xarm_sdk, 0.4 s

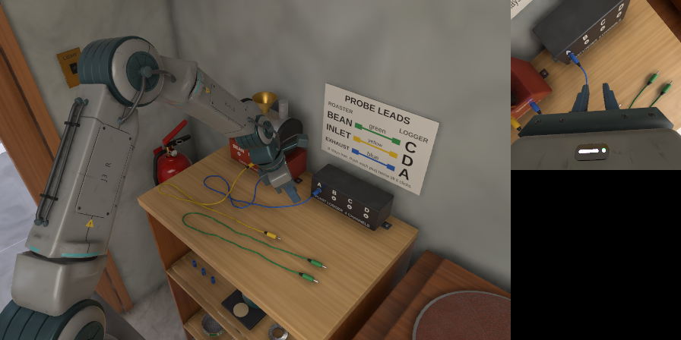R 656 22 947, 32 -26 -91, -63 -78 0, 25. Base. Camera 45 -415 1629, 57 53 -63, 64 -76 -5
arm.set_servo_cartesian([655.5, 22.2, 947.0, -179.9, -24.5, -39.1])
arm.set_gripper_position(196)
base.move(0.0, 0.0, 0.0)

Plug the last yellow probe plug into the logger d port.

arm.set_servo_cartesian([625.0, 25.9, 939.3, -180.1, -24.9, -55.9])
base.move(-0.1, 0.0, 0.0)
